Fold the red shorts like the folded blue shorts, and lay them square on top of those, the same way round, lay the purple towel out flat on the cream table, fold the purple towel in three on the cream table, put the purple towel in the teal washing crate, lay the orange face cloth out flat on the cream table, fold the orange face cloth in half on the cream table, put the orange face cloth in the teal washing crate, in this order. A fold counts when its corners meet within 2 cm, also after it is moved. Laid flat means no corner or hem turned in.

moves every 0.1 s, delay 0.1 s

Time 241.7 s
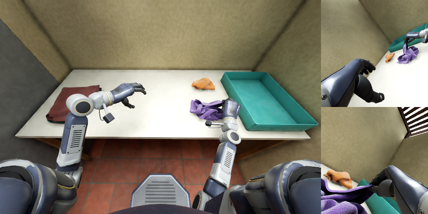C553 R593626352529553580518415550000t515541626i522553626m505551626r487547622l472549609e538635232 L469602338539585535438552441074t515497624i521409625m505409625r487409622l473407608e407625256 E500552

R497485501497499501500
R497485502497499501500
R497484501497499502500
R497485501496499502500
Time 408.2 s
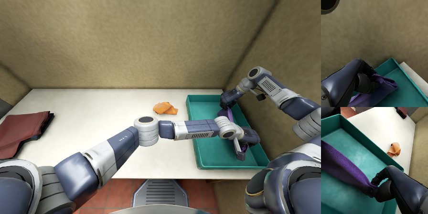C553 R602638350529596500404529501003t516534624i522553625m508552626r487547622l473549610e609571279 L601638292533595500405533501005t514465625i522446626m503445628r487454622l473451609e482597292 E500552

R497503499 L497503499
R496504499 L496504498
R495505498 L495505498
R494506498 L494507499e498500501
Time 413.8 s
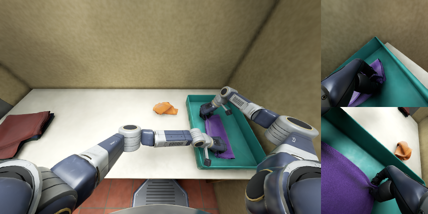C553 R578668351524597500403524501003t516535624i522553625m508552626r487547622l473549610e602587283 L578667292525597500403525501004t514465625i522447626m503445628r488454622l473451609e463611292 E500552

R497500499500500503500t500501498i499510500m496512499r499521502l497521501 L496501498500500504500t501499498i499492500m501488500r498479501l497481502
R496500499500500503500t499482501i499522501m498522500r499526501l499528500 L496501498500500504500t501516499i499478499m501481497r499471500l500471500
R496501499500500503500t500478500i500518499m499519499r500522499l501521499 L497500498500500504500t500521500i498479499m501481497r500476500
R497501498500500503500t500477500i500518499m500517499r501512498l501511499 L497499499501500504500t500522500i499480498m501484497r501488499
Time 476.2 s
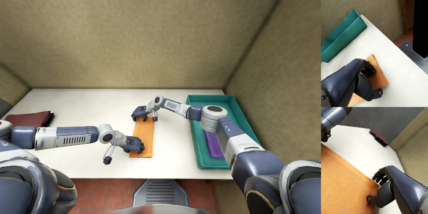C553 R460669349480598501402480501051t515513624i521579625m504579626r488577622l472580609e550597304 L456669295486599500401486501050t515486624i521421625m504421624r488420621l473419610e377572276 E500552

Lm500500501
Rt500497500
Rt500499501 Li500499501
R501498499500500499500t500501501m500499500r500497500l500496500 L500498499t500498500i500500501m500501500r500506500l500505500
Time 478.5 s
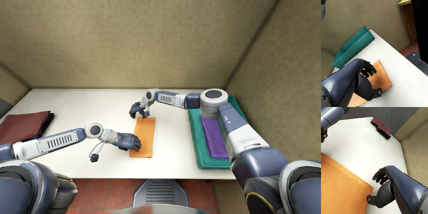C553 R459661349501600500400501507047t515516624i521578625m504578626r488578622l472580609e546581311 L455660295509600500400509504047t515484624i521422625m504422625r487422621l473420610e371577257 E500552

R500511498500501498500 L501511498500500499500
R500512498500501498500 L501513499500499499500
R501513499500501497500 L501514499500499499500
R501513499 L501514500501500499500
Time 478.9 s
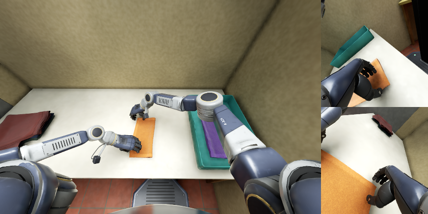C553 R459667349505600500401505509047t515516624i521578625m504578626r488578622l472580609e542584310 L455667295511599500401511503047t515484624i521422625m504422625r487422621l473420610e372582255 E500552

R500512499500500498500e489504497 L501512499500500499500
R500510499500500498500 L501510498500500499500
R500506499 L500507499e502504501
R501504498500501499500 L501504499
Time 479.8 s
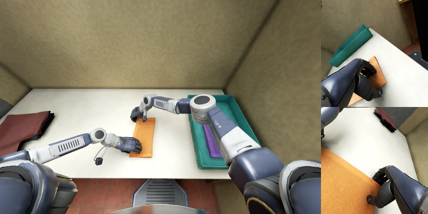C553 R459671349508600499401508510047t515516624i521578625m504578625r488578622l472580609e538586309 L455671295512599500401512503047t515484624i521422625m504422625r487422621l473420610e373586255 E500552

R504501499500500498500t500505500m500495500r500494500l500494500 L504503499500500497500t500495500i500505500m500505500r500505500
R504501499t500505500i500495500m500495500r500494500l500494500 L505503499500500497500i500505500m500505500r500505500l500503500
R505501499500499498500i500495500m500495500r500494500l500494500 L505503500500500497500i500505500m500505500r500505500
R506501499t501504500i500495500m500495500r500494500l500495500 L504503500500500497500t500499500i500505500m500505500r500505500l500503500
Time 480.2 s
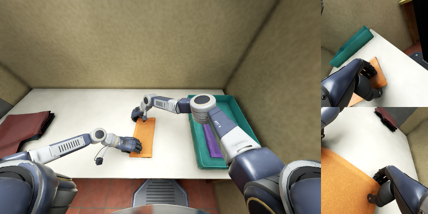C553 R460671349510600499401510510037t515520624i521572625m504571625r488570622l472572609e538585309 L457671295514599500401514503040t515484624i521429625m504429625r487429621l473424610e374587255 E500552

R505501499500500498500t500504500i500495500m500495500r500494500l500495500 L504504499500500496500i500505500m500505500r500505500l500503500
R505501499500500497500t500504500i500495500m500495500r500494500l500495500 L505504499500500496500i500505500m500505500r500505500
R504501499500500497500t500504500i500495500m500495500r500494500l500495500 L505504499500500496500i500506500m500505500r500505500l500503500
R505501499500500497500t500504500i500495500m500494500r500494500l500495500 L504505499500500495500t500498500i500506500m500505500r500505500l500504500
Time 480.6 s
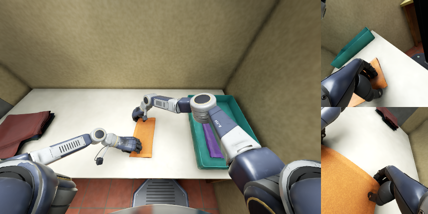C553 R461671349513599499401513509026t515525624i521567625m504565626r488563622l472565609e537584309 L458671296517598500402517503037t515487624i521435626m504435625r488435622l473427610e374589253 E500552

R505501499500500497500t500505500i500495500m500494500r500494499l500495500 L505505499500500495500i500506500m500505500r500505500
R505501499500500497500t500505500i500495500m500494500r500494499l500495500 L505506499500500495500i500506500m500505500r500505500l500505500
R505502499499500497500t500505500i500494500m500494500r500494500l500495500 L505507499500500494500i500506500m500505500r500505500l500505500
R505502499499500497500t500506500i500494500m500494499l500495500 L505507499500500494500t500495501i500506500m500505500r500505500l500506499
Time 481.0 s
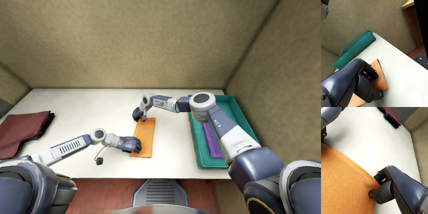C553 R463671349517599499402517509016t515530625i521562626m504559626r488555621l472559609e537584310 L459670296522598500402522503035t515491624i521442626m504441626r487441622l472432610e375592251 E500552

R505502499500500496500t501506500i500494500m500493499r500495500l500495500 L506508499500500493500i500507500m500506500r500505500l500506499
R505502500500500496500t501507499i500494499m500493499r500494500l501495500 L506509499500500493500t500494500i500507499m500506499r500505500l500506500
Rt501508499i500493499l501495500 L505510499t500493500i500507498m500506499r500505500
Rt501508499i500493499m500494499l500495500 Lm500505500r500505500l500505500
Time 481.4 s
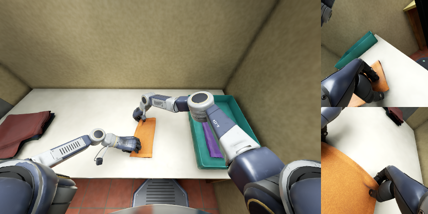C553 R464672349522598498403522509006t514533625i521556626m504553626r488549622l472553609e535583310 L460670296526597500403526503031t515495624i521450625m504448625r487447622l472439609e376593249 E500552

Rt501503499m500494499 Lm500504500r500505500l500506500
Ri500493498 L505510498500501495500t500483500i500501500m500501500l500510500
Rt501512497m500496498 Lt501467496i499509496m500504497
Rt503528491i499487495m501494496 Lt503452489i498517492m501508495
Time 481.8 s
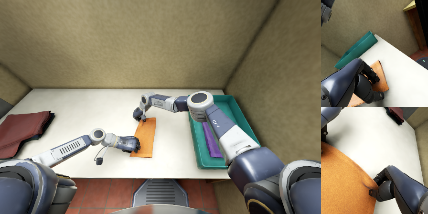C553 R464672349522598498403522509005t514531625i521552626m504550626r488547622l472549609e535583310 L460670296526597500404526503017t515486624i521455624m504452624r487453622l472449610e376594249 E500552

Rt505541482i498481491m501490494 Lt504455486i498518490m501511495
Rt506544477i497478489m501488493 Lt504466487
R502501499 Lt504465486
Lt504464486
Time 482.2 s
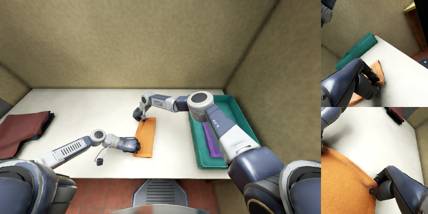C553 R464671349522598498403522509001t515536625i522552626m507551626r488547622l472549609e535583310 L460671295529596500404529503002t515473623i520455624m505456624r487453622l472451609e377596248 E500552

R503500499 L502503499499500500500
R504496498500500501500 L504499499499500501500t504464485
R506492498500500502500 L506494499500500502500
R507487499500500503500 L507489498500500503500e495487511
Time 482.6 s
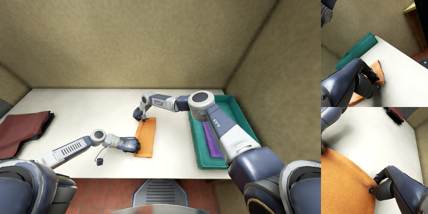C553 R465670348521598498403521509000t516536625i522552626m509551626r488547622l472549609e538581310 L461670295528596499404528503002t515471623i521454624m505455624r487453622l472451609e376594249 E500552

R507484499500500503500 L507485498500500504500
R507484499501500503500e515489504 L507484499500500504500
R506486499501500503500e511491504 L506487499500500504500
R505489499500500502500 L505490499500500503500
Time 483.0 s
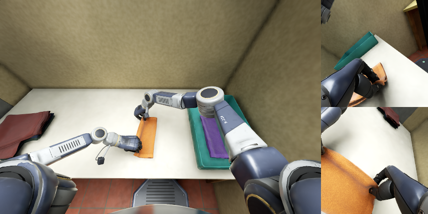C553 R467664348517599499402517509000t516536625i522552626m509552626r488547622l472549609e545577312 L463664295522597499403522503002t515471623i521454624m505455624r487453622l472451609e374587255 E500552

R503494499 L504494499
L502497499
hold
hold
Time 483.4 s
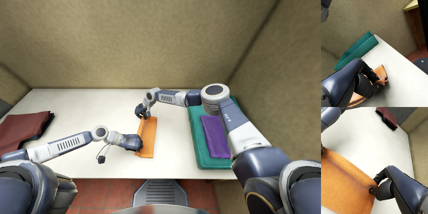C553 R468662348515599499402515509000t516536625i522552626m509552626r488547622l472549609e546576312 L464662295521598499402521503002t515471623i521454624m505455624r487453622l472451609e373586256 E500552

hold
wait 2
L500501500
L500501500501500501500
hold
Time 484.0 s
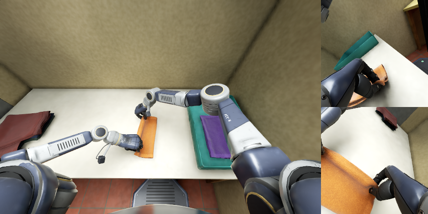C553 R468662348515599499402516509000t516536625i522552626m509552626r488547622l472549609e546576312 L464662295520598500402520503002t515471623i521454624m505455624r487453622l472451609e374586256 E500552

hold
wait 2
R503496499 L503497499
R506494499 L506494499
R508491498 L508492499500500500500
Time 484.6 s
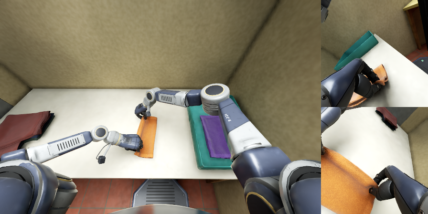C553 R468661348515599499402515510000t516536625i522552626m509552626r488547622l472549609e548575312 L465661295520598500402520503002t515471623i521454624m505455624r487453622l472451609e374585257 E500552

R510489498500499500500 L510489499
R512486499 L513486499
R514483499 L516484499
R517481499e516485501 L519481499e501488519
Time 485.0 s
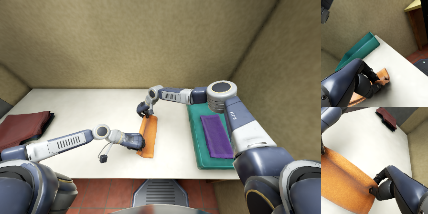C553 R473656348516599499402516509000t516536625i522552626m509552626r488547622l472549609e554571312 L469656295520598500402520503002t515471623i521454624m505455624r487453622l472451609e374582262 E500552

R519479499500499499500 L520479500500499499500e503485522
R520478499 L521478500e505487522
R520477499 L521478499e506486523
R520477499499500499500 L521478498
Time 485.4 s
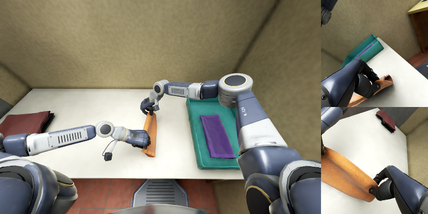C553 R482645348516599500402516508000t516536625i522552626m509552626r488547622l472549609e562563312 L479646295521598500402521502002t515471623i521454624m505455624r487453622l472451609e376575272 E500552

R520478499 L522478499
R520478499500499499500 L522478499
R521479499 L522479499
R521479499 L522479499500499499500e515481524
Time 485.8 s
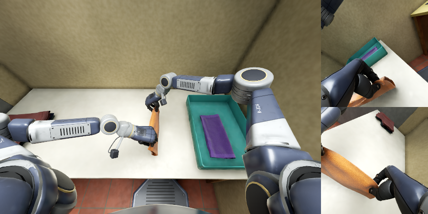C553 R490637348518598499402518507000t516536625i522552626m509552626r488547622l472549609e570558310 L487637295521598500402521503002t515471623i521454624m505455624r487453622l472451609e381567283 E500552

R522480499 L522480499e517479524
R522481499499499499500 L523481499e520480524
R523483499 L524482499e520481523
R523484499500499499500 L525483499e522482522
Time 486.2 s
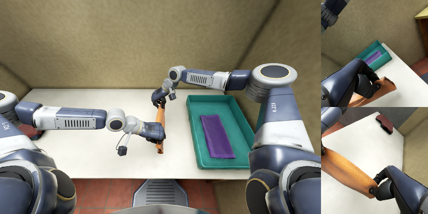C553 R499629348518598499402518506000t516536625i522552626m509551626r488547622l472549609e578554306 L497629295522598500402522502002t515471623i521454624m505455624r487453622l472451609e390557294 E500552

R523483499e515490491 L525484498500500499500e524483520
R522485499e513490492 L523486498e522485517
R520488499 L520488499501499499500e520490513
R516490498 L517491499e517491511
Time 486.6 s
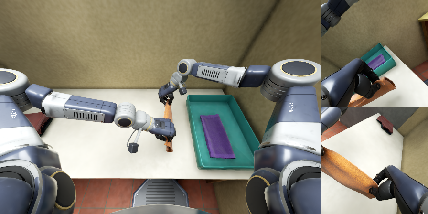C553 R509622348519598499402519506000t516536625i522552626m509551626r488547622l472549609e585549302 L508622294523597500403523502002t515471623i521454624m505455625r487453622l472451609e399550301 E500552

R513492499500500499500 L514493499
R510494500 L510494499
R506496499 L507496499
R503498498 L504498498
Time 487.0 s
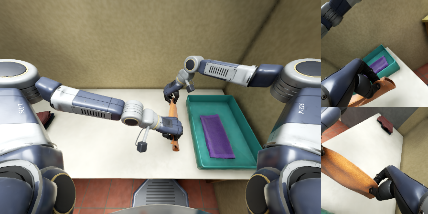C553 R515619348520598499402520506000t516536625i522552626m509551626r488547622l472549609e588548300 L513619295523597500403523501002t515471623i521454624m505455625r487453622l472451609e404548304 E500552

hold
hold
R499499499
hold
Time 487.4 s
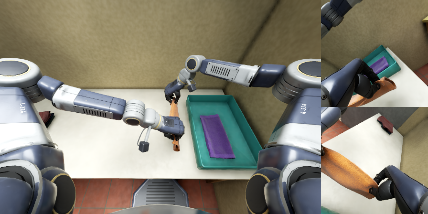C553 R515619347520598499402520506000t516536625i522552626m509551626r488547622l472549609e588548300 L514619294523597500403523501002t515471623i521454624m505455625r487453622l472451609e405548304 E500552

hold
hold
R499500499 L499500498
hold
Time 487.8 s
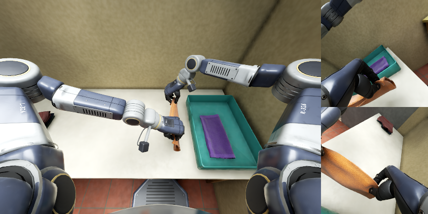C553 R515619347520598499402520506000t516536625i522552626m509551626r488547622l472549609e588548300 L514619294523597500403523501002t515471623i521454624m505455625r487453622l472451609e404548304 E500552

hold
hold
hold
hold
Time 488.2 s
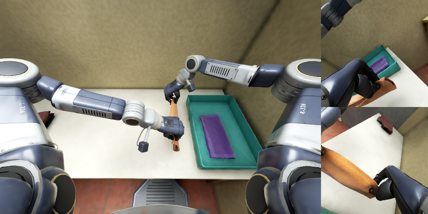C553 R515619348520598499402520506000t516536625i522552626m509551626r488547622l472549609e588548300 L514619294523597500403523501002t515471623i521454624m505455625r487453622l472451609e404548304 E500552

hold
R503498499 L503499498
R506498499 L507498498
R510497499500499499500 L511497498
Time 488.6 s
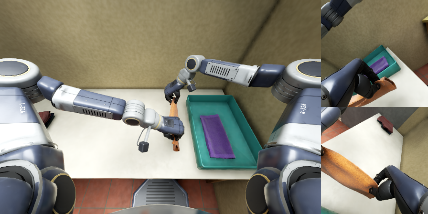C553 R516619348520598499402520506000t516536625i522552626m509551626r488547622l472549609e589548300 L515619294523597500403523501002t515471623i521454624m505455625r487453622l472451609e406548304 E500552

R513497498 L514497498
R517496499 L517496499e517499508
R521495499e510498492 L521496499e520500510
R524495499500500499500e510495491 L524496498500500499500e521503511
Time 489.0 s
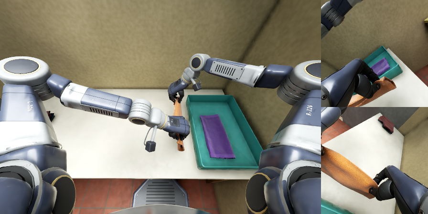C553 R522617347520598499402520505000t516536625i522552626m509551626r488547622l472549609e593547296 L521617294523597500403523501002t515471623i521454624m505455625r487453622l472451609e413547308 E500552

R527495499 L527496498e524505511
R528496499500499499500 L528496499e527505510
R528497499 L528496499500500499500e526505509
R527497499500500499500 L527497499e526504507
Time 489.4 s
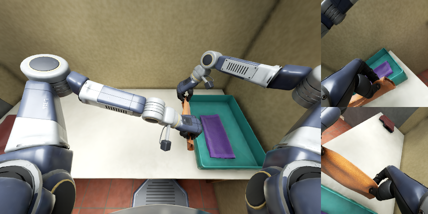C553 R536615347522598500402522504000t516536625i522552626m509551626r488547622l472549609e598546291 L535615294524597500403524501002t515471623i521454624m505455625r487453622l472451609e424550312 E500552

R527498499500500498500 L527498499e527504506
R527498499 L527498499e527505505
R527499499 L527499499501500499500e527505504
R527500499499499499500 L527500499e527506503
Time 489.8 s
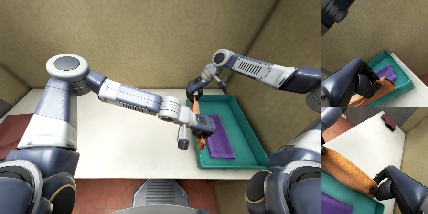C553 R547614347523597500403523504000t516536625i522552626m509551626r488547622l472549609e603546286 L546614294524597500403524501002t515471623i521454624m505455625r487453622l472451609e437551315 E500552

R528500499 L527501499500500499500e526507502
R528501499500500498500 L527501498500500498500e524506501
R527502499 L527501498
R527502499 L527502499
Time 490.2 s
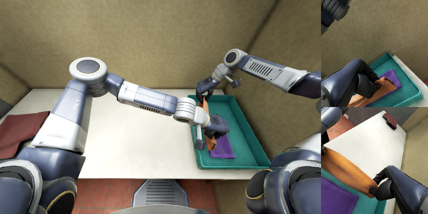C553 R560616347525597499403525503000t516536625i522552626m509551626r488547622l472549609e607547282 L559616294526597500403526502002t515471623i521454624m505455625r487453622l472451609e448554315 E500552

R527502499500499499500 L528502499500499499500
R527503499e505503494 L527503499e527506495
R527503499e504502495 L526503499e525505495
R526503499500500498500e504504495 L526503499e523508494
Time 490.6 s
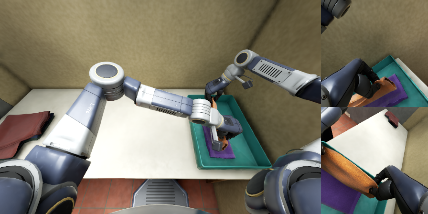C553 R572617347525597499403525503000t516536625i522552626m509551626r488547622l472549609e609549278 L571617294526596500404526501002t515471623i521454624m505455625r487453622l472451609e460557313 E500552

R525504499e503504496 L526504499500500498500e524509494
R526506499500499498500e503506496 L526506499
R526508499e502506498 L526508499
R525512499e502509498 L526511499
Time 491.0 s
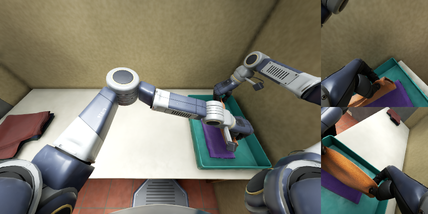C553 R585620347527596500404527502000t516536625i522552626m509551626r488547622l472549609e611551276 L584620293528596500404528501002t515471623i521454624m505455625r487453622l472451609e471561309 E500552

R525515499500500499500e502512498 L525513499501500499500
R521517499e500511502 L522516499
R516518499500499498500 L517517499500500499500
R510518499 L511517499
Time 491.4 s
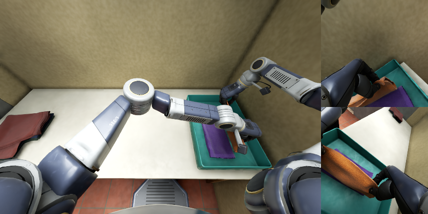C553 R595627347528596499404528502000t516536625i522552626m509551626r488547622l472549609e611555276 L595626293528596500404528501002t515471623i521454624m505455625r487453622l472451609e480568304 E500552

R506517499 L506517499
R503515499 L502516499501500499500
R501514499 L501514498
R500511498501500499500 L500511498
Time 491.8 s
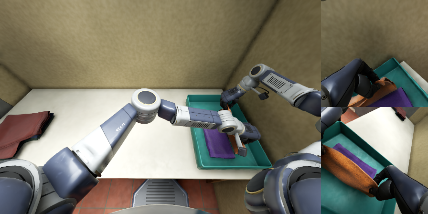C553 R598635347529596500404529501000t516536625i522552626m509551626r488547622l472549609e611560276 L598634293529596500404529502002t515471623i521454624m505455625r487453622l472451609e483574302 E500552

R499507498 L499507498500499499500
R499503499 L499503499
Lm501509494
hold
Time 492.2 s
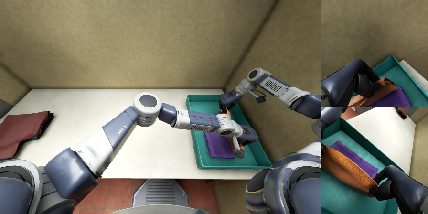C553 R599638347530596500404530502000t516536625i522552626m509551626r488547622l472549609e611562276 L598637293530596500404530501002t515471623i521454624m505455625r487453622l472451609e483576301 E500552

hold
hold
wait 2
L497498498
R498498498 L497497498
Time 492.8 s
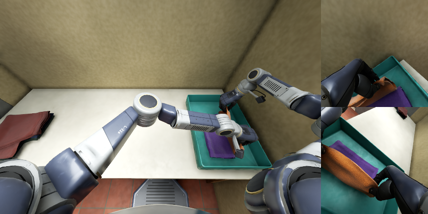C553 R599638347530596500404530502000t516536625i522552626m509551626r488547622l472549609e611561276 L598637293530595500405530501001t515471623i521453624m503455624r487453622l472451609e483576301 E500552

L498498499
R499499499
hold
hold
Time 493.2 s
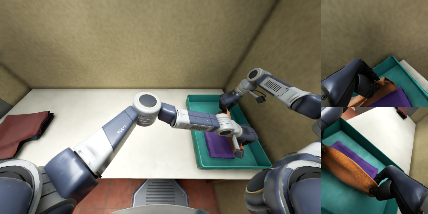C553 R598638347530596500404530502000t516536625i522552626m509551626r488547622l472549609e611561276 L598637294530595500405530501001t515471623i521453624m503455624r487453622l472451609e482576301 E500552

hold
R499500498 L498500498
R499502497e499499503 L498502497e503502498
R500504497 L498505496e502502498
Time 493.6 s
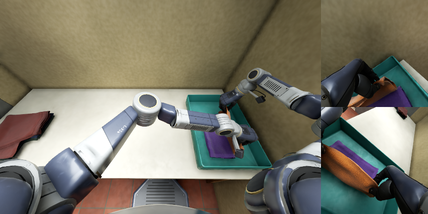C553 R598638346530596500404530502000t516536625i522552626m509551626r488547622l472549609e611561276 L598637293530595500405530501001t515471623i521453624m503455624r487453622l472451609e483576301 E500552

R499505497 L498506496e502503498
R499507497 L497508497e502506498
R498508497 L497508498e500506498
R496510498 L495510498e499506499
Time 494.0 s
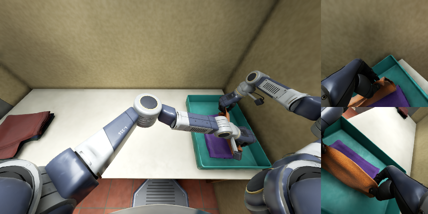C553 R599642346530596500404530502000t516536625i522552626m509551626r488547622l472549609e611563276 L597641293530596500404530501001t515471623i521453624m503455624r487453622l472451609e483578301 E500552

R493510499 L492511498e496505501
R490510499 L490511498
R488510499 L489510498
R489510499 L489510498
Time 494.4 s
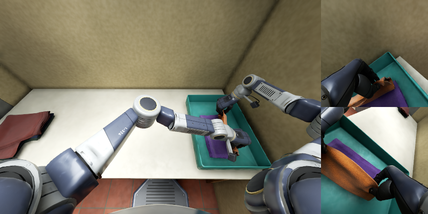C553 R596647346530596500404530502000t516536625i522552626m509551626r488547622l472549609e611566277 L594646293530595500405530501001t515471623i521453624m503455624r487453622l472451609e481579302 E500552

R490510499 L489510498
R490510499 L489510498
R490510498 L489510498
R490510498 L489510498
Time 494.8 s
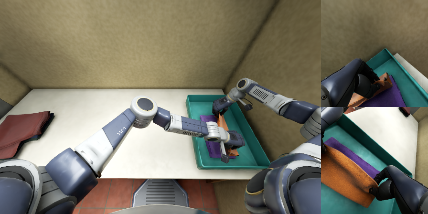C553 R591652346530596500404530502000t516536625i522552626m509551626r488547622l472549609e610569278 L590651293530595500405530501001t515471623i521453624m503455624r487453622l472451609e478582303 E500552

R489509499e496504505 L489510498
R489509499e496503505 L489510498m502508495
R489509499 L488509498
R489509499500500502500 L488509498500500502500m502509495
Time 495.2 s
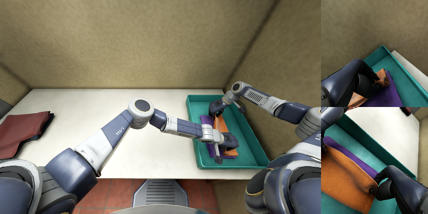C553 R587656346530596500404530502000t516536625i522552626m509551626r488547622l472549609e609570279 L586656293530595500405530501001t515471623i521453624m504455624r487453622l472451609e474585304 E500552

R490508499500500504500 L489509498500501504500
R490508499500500505500 L489509499500500505500
R490508499500500505500 L489508498500500506500
R491508499500500505500 L490508498500500506500
